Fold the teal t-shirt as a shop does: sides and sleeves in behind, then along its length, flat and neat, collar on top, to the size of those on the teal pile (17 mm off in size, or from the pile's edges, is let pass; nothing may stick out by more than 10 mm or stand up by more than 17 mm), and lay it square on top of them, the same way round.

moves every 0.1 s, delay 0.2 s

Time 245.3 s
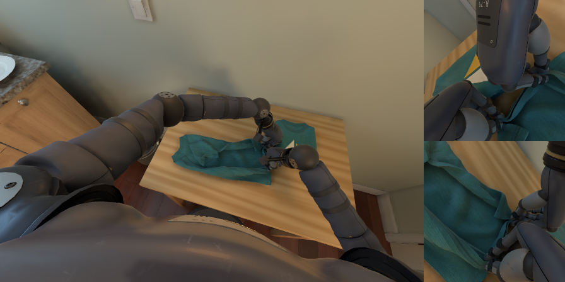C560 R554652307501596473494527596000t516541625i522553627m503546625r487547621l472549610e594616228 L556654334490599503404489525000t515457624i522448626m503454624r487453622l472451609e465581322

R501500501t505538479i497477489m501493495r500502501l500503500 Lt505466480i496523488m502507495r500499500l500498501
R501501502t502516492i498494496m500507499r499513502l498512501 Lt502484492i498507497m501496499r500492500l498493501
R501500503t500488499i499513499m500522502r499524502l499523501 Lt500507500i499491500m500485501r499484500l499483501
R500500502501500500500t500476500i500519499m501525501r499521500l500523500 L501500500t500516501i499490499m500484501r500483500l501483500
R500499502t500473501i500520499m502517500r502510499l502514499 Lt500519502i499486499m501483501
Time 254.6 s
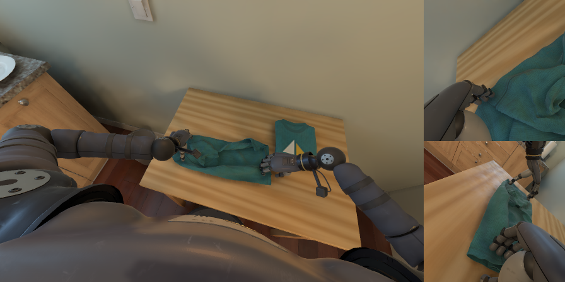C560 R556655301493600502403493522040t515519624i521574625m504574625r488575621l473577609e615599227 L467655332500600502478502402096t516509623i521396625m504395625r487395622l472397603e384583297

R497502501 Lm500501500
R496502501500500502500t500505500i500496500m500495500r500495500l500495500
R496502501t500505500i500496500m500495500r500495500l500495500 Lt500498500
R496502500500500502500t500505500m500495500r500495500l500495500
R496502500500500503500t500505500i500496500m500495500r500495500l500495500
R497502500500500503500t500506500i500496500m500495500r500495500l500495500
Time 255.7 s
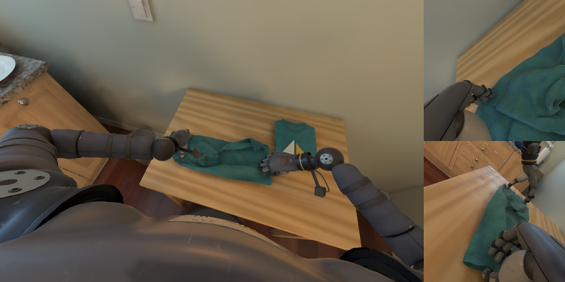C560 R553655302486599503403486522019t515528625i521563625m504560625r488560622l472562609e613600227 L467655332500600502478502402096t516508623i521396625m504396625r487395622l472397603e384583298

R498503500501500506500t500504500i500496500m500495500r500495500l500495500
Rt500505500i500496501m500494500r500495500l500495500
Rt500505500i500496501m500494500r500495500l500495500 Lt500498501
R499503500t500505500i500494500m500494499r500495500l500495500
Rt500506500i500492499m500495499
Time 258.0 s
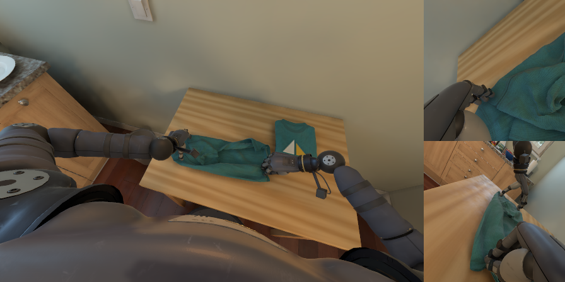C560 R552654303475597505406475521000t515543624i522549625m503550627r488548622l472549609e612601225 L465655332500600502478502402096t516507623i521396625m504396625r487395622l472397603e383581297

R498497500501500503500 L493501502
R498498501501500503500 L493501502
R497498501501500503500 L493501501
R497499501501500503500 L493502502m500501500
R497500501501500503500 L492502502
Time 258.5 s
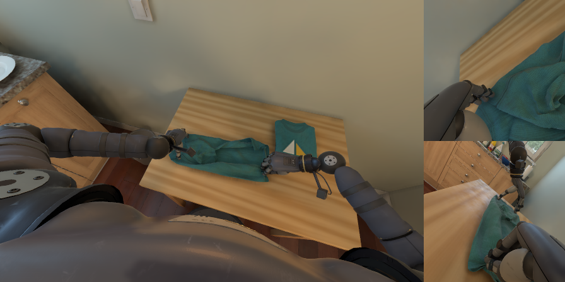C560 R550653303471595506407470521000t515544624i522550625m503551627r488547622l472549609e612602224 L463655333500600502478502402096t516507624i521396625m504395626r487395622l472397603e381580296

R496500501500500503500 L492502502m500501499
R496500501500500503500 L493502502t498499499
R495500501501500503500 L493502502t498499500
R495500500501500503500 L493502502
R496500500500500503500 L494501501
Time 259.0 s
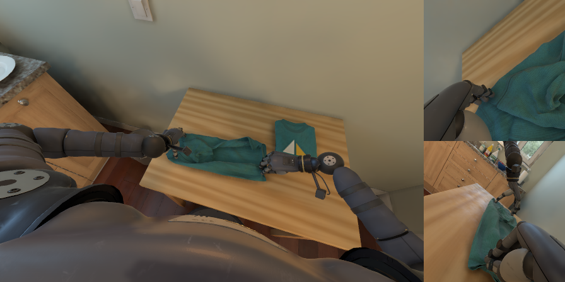C560 R548653303465593508409464521000t515544624i522550625m503551627r488547622l472549609e610603224 L459655334500600502478502402095t516506623i521396625m504396625r487395622l472397603e379578295

R496500501500500503500 L495501501t498499500
R496500501 L496502501m500499500
R497501501501500501500 L496502501
hold
hold
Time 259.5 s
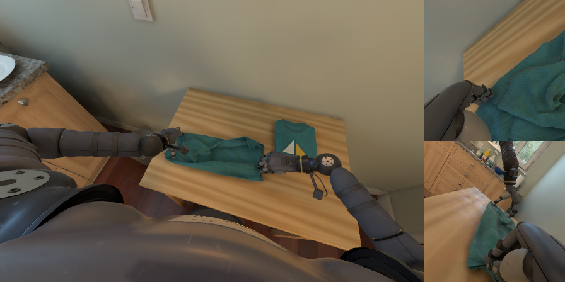C560 R546653303461592508411460520000t515544624i522550625m503551627r488547622l472549609e609605224 L457655334500600502478502402096t516507624i521396625m504396625r487395622l472397603e378576294

hold
Lm500500501
hold
hold
hold
Lt498499500
hold
hold
Lm500500499
hold
hold
hold
L499501501
hold
Lt498499500
Lm500501501
hold
Lt498499500
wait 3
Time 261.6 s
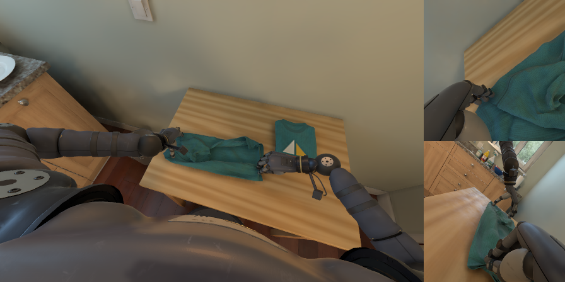C560 R546653303460591509411459520000t515544624i522550625m503551627r488547622l472549609e608605224 L456655335500600502478502402096t515507623i521396625m504396626r487395622l472397603e377576293

hold
Lm499500500
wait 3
Lt499499501
hold
Lt499499500
hold
Lm500500499
hold
hold
Lm501500500
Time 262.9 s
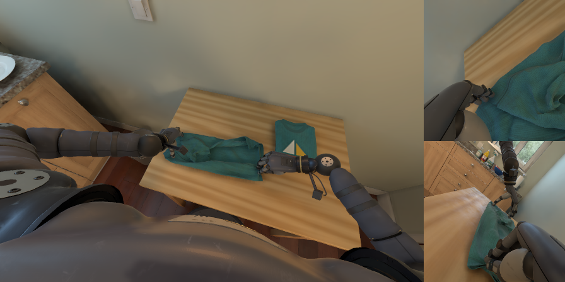C560 R546653303460591509411459520000t515544624i522550625m503551627r488547622l472549609e608605224 L456655335500600502478502402096t515507623i521396625m504396625r487395622l472397603e377576293

hold
Rm502484491
Lm500500501
hold
Lt500499501
hold
hold
Lt499499500
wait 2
Lm499500500
hold
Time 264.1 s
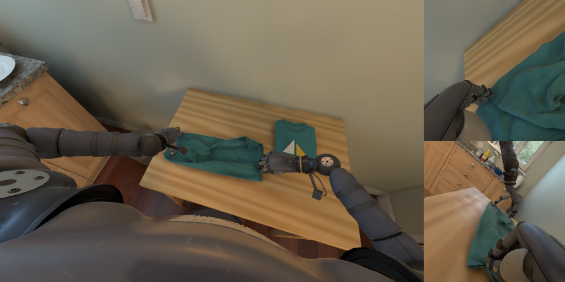C560 R546653303460591509411459520000t515544624i522550625m504551627r488547622l472549609e608605224 L456655335500600502478502402096t516506624i521396625m504396626r487395622l472397603e377576293

hold
hold
hold
hold
Lm500499500
hold
Lm501500499
hold
hold
hold
Lm500500501
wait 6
Lm499500500
hold
hold
hold
hold
L500499500
L500496500m500500499
L500494500500501500500
L500493500t500502500m501500500
L501492500500502499500t500504500
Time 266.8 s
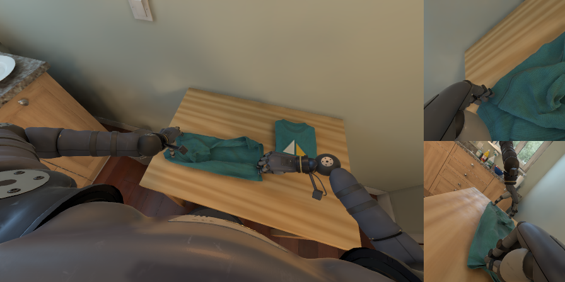C560 R546653303460591509411459520000t515544624i522550625m504551627r488547622l472549609e609605224 L456654334500600502478502402095t515506624i521396625m503396625r487395622l472397603e377575293

L501492500
L501494500t500502500
hold
L500500500
hold
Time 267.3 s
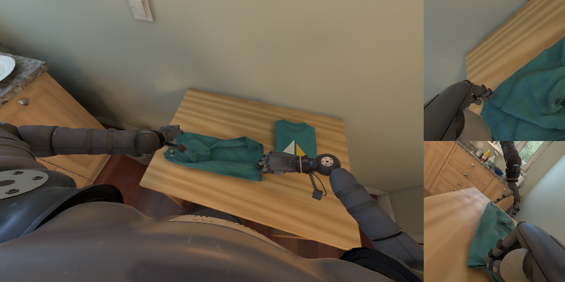C560 R546653303460591509411459520000t515544624i522550625m504551627r488547622l472549609e609605224 L456651334501600502476502403096t515510624i521396625m504396625r487395622l472397603e376573293

L500499500t500494501i500506501m500504500r500504500l500503502
L500496500500501500500t500486501i500514501m500512500r500512500l500509504
L501492500t500487500i500513500m500512500r500512500l500509504
L502490500501502500500t500490499i500510499m500512500r500512500l500507503
L503490500500503500500t500490500i500510500m500512500r500512500l500509503
L504490500500506500500t500486500i500512500m500512500r500512500l500516502
L506489500500510501500t500487500i500512500m500512500r500512500l500515501
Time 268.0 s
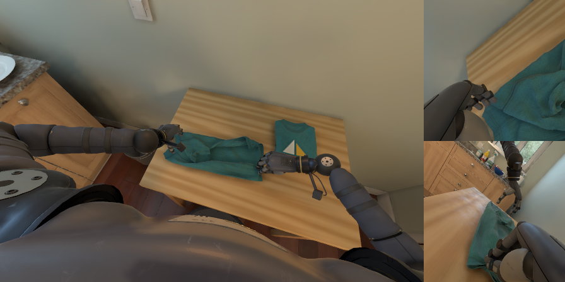C560 R546653303460591509411459520000t515544624i522550625m504551627r488547622l472549609e609605224 L457648335501600503474503403070t515495624i521412625m504409625r487409622l472406607e375572293

L510488500500514501500t500490500i500505500m500511500r500510500l500510500e499489505
L514487501499515500500t500498500i500505500m500505500r500505500
L519486501499515500500t500498500m499503500r500503500
L524486501499516500500t500497500i500503500
L528486501500517500500t501486497i500508498m500505499
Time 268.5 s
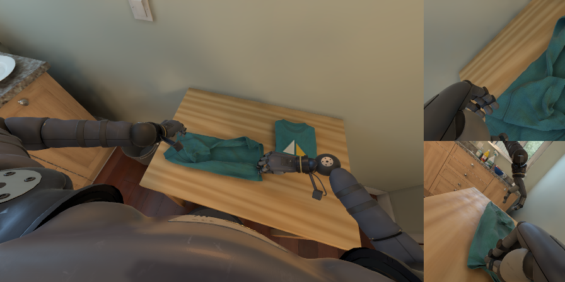C560 R546653303460591509411459520000t515544624i522550625m504551627r488547622l472549609e609605224 L461642335500600502456502410039t515480624i521425626m505427625r487426622l472425610e375568294

L531487501500517500500t500496500i500503500m500502500
L533489501499516500500t500503500i500498500m500499500
L534491501499516500500
L534493501500517501500
L533494500500517501500
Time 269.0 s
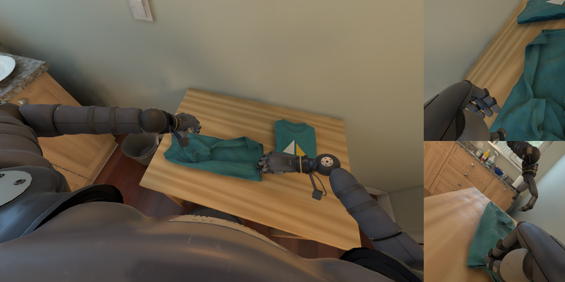C560 R546653303460591509411459520000t515544624i522550625m504551627r488547622l472549609e609605224 L476635335500600501431501428029t515474624i521431625m504429625r487427622l472425610e382568303

L532497500499516500500e524497522
L531499500499516500500e525496521
L531500499500515501500e526498520
L531500499500515501500e527499519
L531500499500514501500e528498518
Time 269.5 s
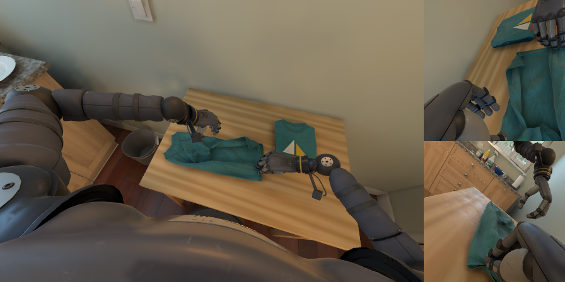C560 R546653303460591509411459520000t515544624i522550625m504551627r488547622l472549609e608605224 L494633335499600500412499452035t515478624i521428625m504428625r487427622l472425610e394568315

R500499500 L531500499500514500500
L530501499500514500500
L530502499500513501500
L529502499500512501500
L529503498500512501500
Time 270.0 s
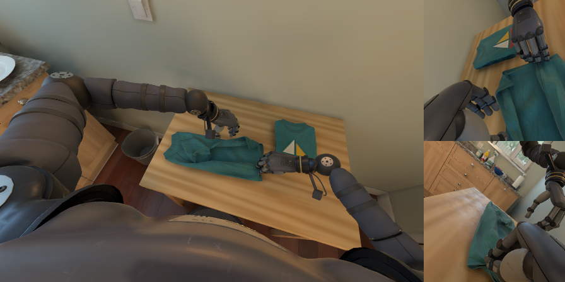C560 R546653303460591509411459520000t515544624i522550625m504551627r488547622l472549609e608605224 L509633335498600500403498475035t515478624i521428625m504428625r487427622l472425610e410567325

L527503498500511500500
L526503498500511500500
L525504498500510500500
L524504499500509501500e527500504
L522504499500508501500e526500503
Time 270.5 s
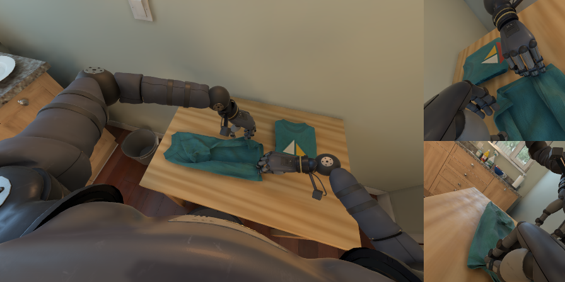C560 R546653303460591509411459520000t515544624i522550625m504551627r488547622l472549609e608605224 L526635334496600501400496500035t515478624i521428625m504428625r487427622l472425610e426568329

L520504499500508500500
L517505498500507500500
L515504499500506500500
L509502499500504500500
hold
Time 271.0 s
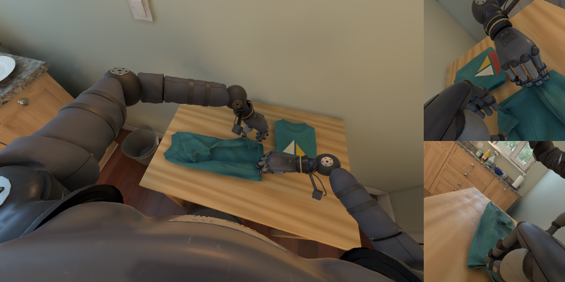C560 R546653303460591509411459520000t515544624i522550625m504551627r488547622l472549609e608605224 L537637333495600501401495515035t515478624i521428625m504428625r487427622l472425610e439569331

hold
hold
hold
L499499501500497500500
L499499502500493499500
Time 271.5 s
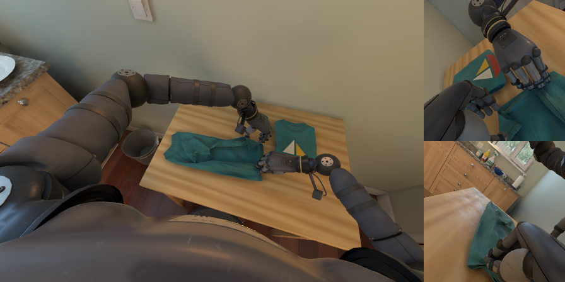C560 R546653303460591509411459520000t515544624i522550625m504551627r488547622l472549609e609605224 L540638333495600501402495519035t515478624i521428625m504428625r487427622l472425610e442570330

L498499502500491499500
L496499502501490499500
L496498503501488499500
L496498503500487499500
L496498503500485499500e492498500
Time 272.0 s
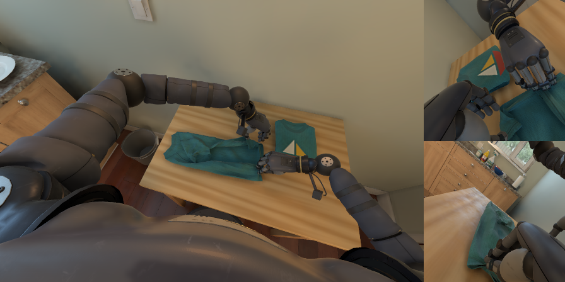C560 R546653303460591509411459520000t515544624i522550625m504551627r488547622l472549609e609605224 L539637334496600501400496506035t515478624i521428625m504428625r487427622l472425610e440569330

L496498503501484499500e493499500
L495497504501484499500
L495498503500484499500
L495497503500483499500
L495498503500482499500
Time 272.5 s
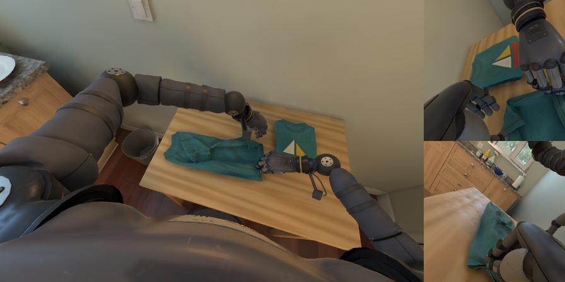C560 R546653303460591509411459520000t515544624i522550625m504551627r488547622l472549609e608605224 L536636336498600501402498479035t515478624i521428625m504428625r487427622l472425610e435569330

L495497504501482498500
L495498504501483498500
L496498504501484499500
L496498503500484499500
L496498503500485499500e501504498
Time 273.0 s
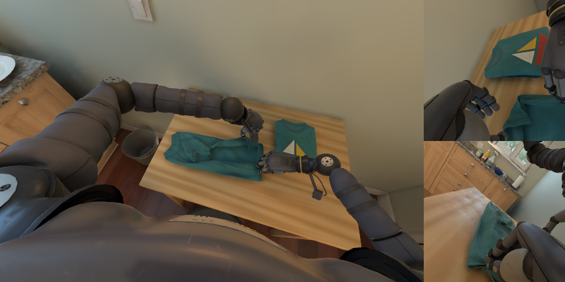C560 R546653303460591509411459520000t515544624i522550625m504551627r488547622l472549609e609605224 L534635338500600501414501449035t515478624i521428625m504428625r487427622l472425610e432575328

L496498503501487499500
L497498502501488500500
L497499502500489500500
L497499502500491499500
L498499501500492499500
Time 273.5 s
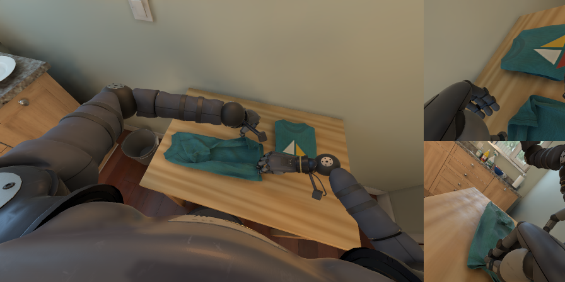C560 R546653303460591509411459520000t515544624i522550625m504551627r488547622l472549609e608605224 L532634340502600502431503428035t515478624i521428625m504428625r487427622l472425610e433578327

L498499501
hold
hold
hold
L501503502500500501500t500497500m500501500r500503500l501503500
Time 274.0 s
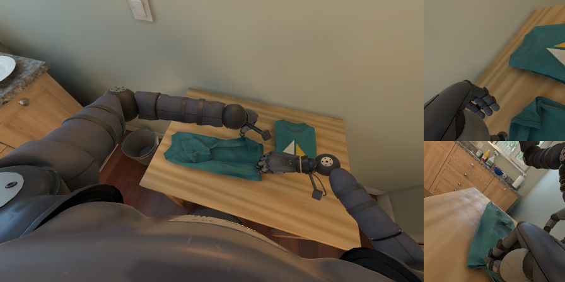C560 R546653303460591509411459520000t515544624i522550625m504551627r488547622l472549609e608605224 L531634340502600503439503421035t515478624i521428625m504428625r487427622l472425610e433580326

L501505503499500501500t501485497i500507499m500504499
L502507504499500501500t500497500i500501500m500501500
L502509505498500501500t501486496i500508498m500505499
L502511505498500502500t500507502i500499501m500500501
L501511506498500502500i500498501
L501512505498500502500
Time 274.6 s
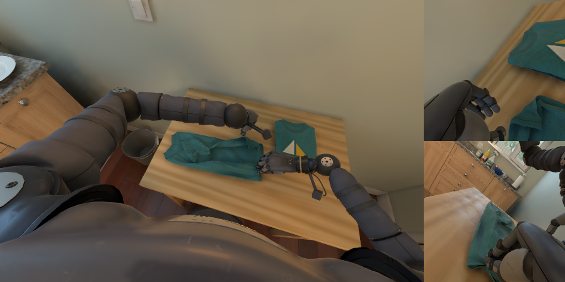C560 R546653303460591509411459520000t515544624i522550625m504551627r488547622l472549609e608605224 L531637342501600501439501421022t515468623i521433624m504431625r487430622l473428610e435580326

L501513504498500501500
L501513502498500501500e504503499
L500513500e503502499
L500513500
L500513500
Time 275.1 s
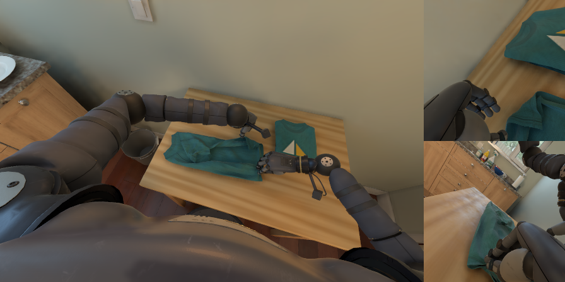C560 R546653303460591509411459520000t515544624i522550625m504551627r488547622l472549609e608605224 L532643344497600497439496421030t515476625i521431625m504431626r487430622l473428610e437582325

L500512500
L500510500
L500509500
L500507500
hold
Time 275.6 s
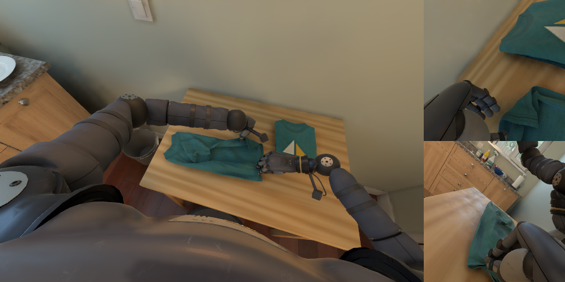C560 R546653303460591509411459520000t515544624i522550625m504551627r488547622l472549609e608605224 L532649344497600496439495421030t515476625i521431625m504431626r487430622l473428610e438585324

hold
hold
L498499498501500499500t500494500i500505500m500506500r500505500l500504500
L497499496502500498500
L497500496t500494500i500505500m500506500r500505500l500504500
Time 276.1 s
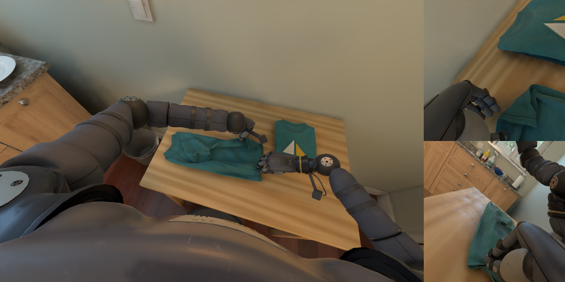C560 R546653303460591509411459520000t515544624i522550625m504551627r488547622l472549609e608605224 L532652344497600497439496421030t515476625i521431625m504431626r487430622l473428610e439586323

L497500497t500495500i500505500m500506500r500505500l500506500
L498500498t500495500i500505500m500506500r500505500
L498500498t499495500i500505500m500506500r500506500l500506499
L498500497t499495500i500505500m500506500r500506500l500506499
L498500497500500501500t500495500i500505500m500506500r500506500l500505500
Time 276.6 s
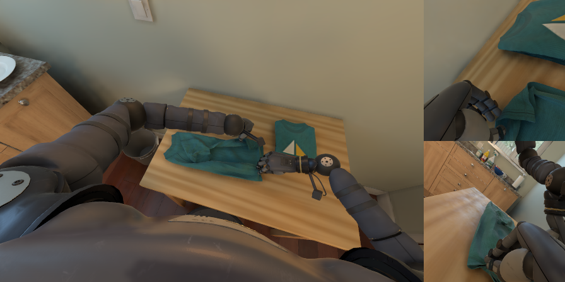C560 R546653303460591509411459520000t515544624i522550625m504551627r488547622l472549609e608605224 L531652343499600498439498421012t516467625i521439625m504440626r487438622l473436610e436587323

Lt500495500i500505500m500506500r500506500l500504500
L499499499t500494500i500506500m500506500r500506500l500505500
Lt500494500i500506500m500506500r500506500l500505500
Lt500494499i500506498m500504499r500505500l500505500
L500500500t500495499i500504499l500505500
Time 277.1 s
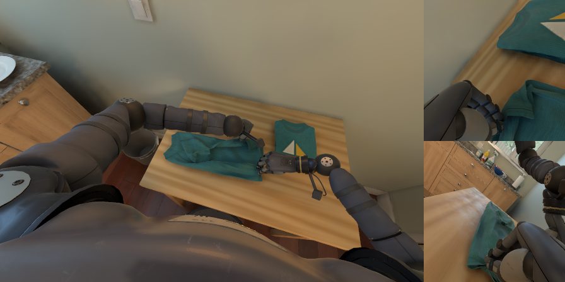C560 R546653303460591509411459520000t515544624i522550625m504551627r488547622l472549609e608605224 L530652341498600498439497421000t515459625i521446626m504450626r487448622l472444609e436587323

Lt502481492i499510496m501506496
L500500500499500500500t504466483i498517492m501510494
Lt506458475i497524488m502512493
hold
Li497526487
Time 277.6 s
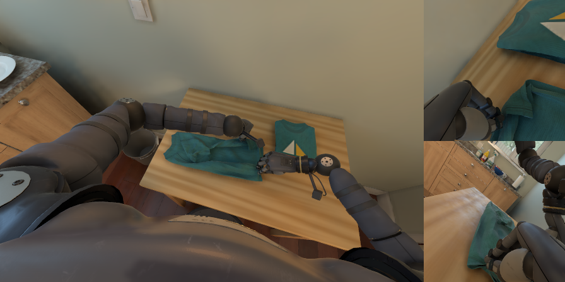C560 R546653303460591509411459520000t515544624i522550625m504551627r488547622l472549609e608605224 L530652341498600498439497421000t515455624i522449626m506453625r487453622l472451609e436587323

Lt507463477
hold
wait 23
L501500498
L502501496
L503501494
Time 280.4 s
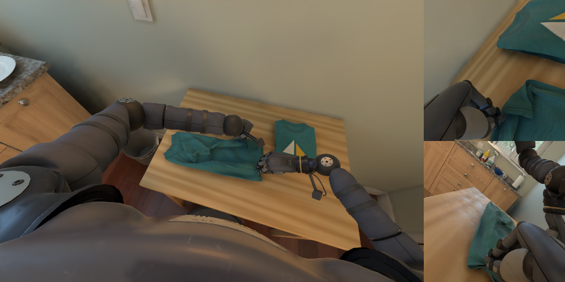C560 R546653303460591509411459520000t515544624i522550625m504551627r488547622l472549609e608605224 L530652341498600497439497421000t513451623i522449626m503454625r487453622l472451609e436587323

L503501493
L504500493
L504501492
L504501491
L504502490e505501500
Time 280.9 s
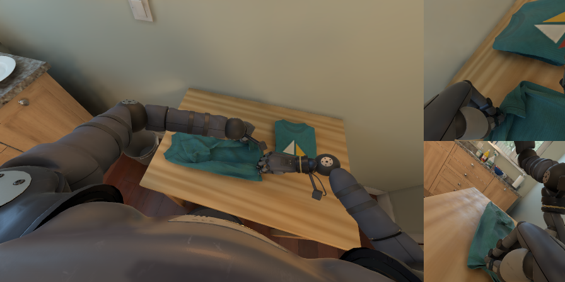C560 R546653303460591509411459520000t515544624i522550625m504551627r488547622l472549609e608605224 L532652338498600498439497421000t513451623i522449626m503454625r487453622l472451609e437588322

L504501490
L504501490i496524488
L504502490
L504502491
L504501491
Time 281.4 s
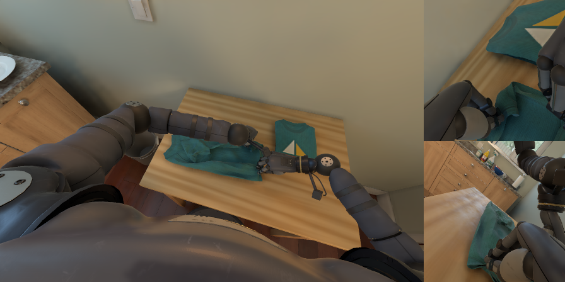C560 R546653303460591509411459520000t515544624i522550625m504551627r488547622l472549609e608605224 L534652333498600497439497421000t513451623i522449626m503454625r487453622l472451609e439589322

L504501491
L503501492
L502501493
L502501494
L502501495
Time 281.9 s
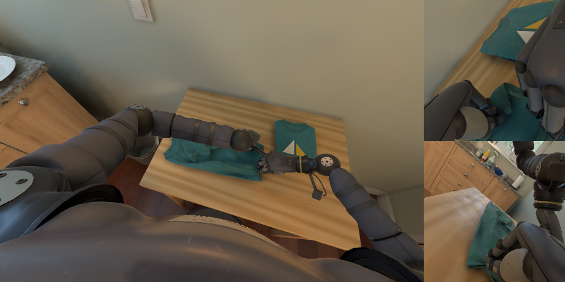C560 R546653303460591509411459520000t515544624i522550625m504551627r488547622l472549609e608605224 L536653328498600498439497421000t513451623i522450626m503454625r487453622l472451609e441591320

hold
hold
L500500500
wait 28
L500498500501501500500t507466480i496522489m502510494r500499500l500499500
L500495500501503500500t505482490i498509496m501501497r499493500l499493501
L500493500501504499500t502509500i499493500m500485502r500487501l499486501
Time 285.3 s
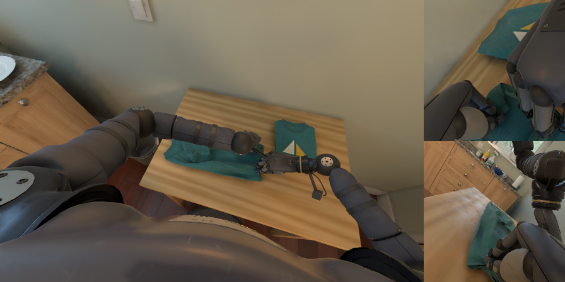C560 R546653303460591509411459520000t515544624i522550625m504551627r488547622l472549609e608605224 L536654327498600497439497421000t513451623i522450626m503454625r487453622l472451609e442592320

L499492500500504499500t501521501i500485500m499478500r499477501l500481500
L499492500500504499500t500524502i499485499m499479502r501484500l501487499
L500491500501505499500m501490499r501492499l501493499
L501491501501508500500l501496500e496489507
L500492501501510500500e496487508
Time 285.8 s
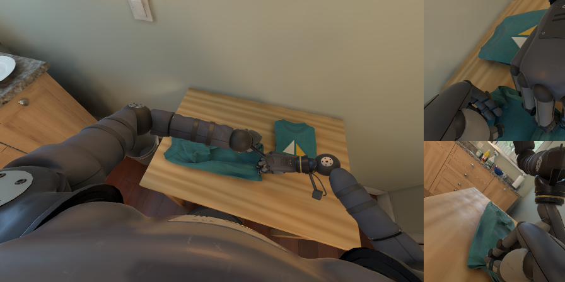C560 R546653303460591509411459520000t515544624i522550625m504551627r488547622l472549609e608605224 L536650327499600499434498425019t515469624i522435626m503433626r487432623l472432610e441590321

L500492501500513500500
L501492501500516501500
L502492502500518501500
L503493503499519501500
L504492503499519501500
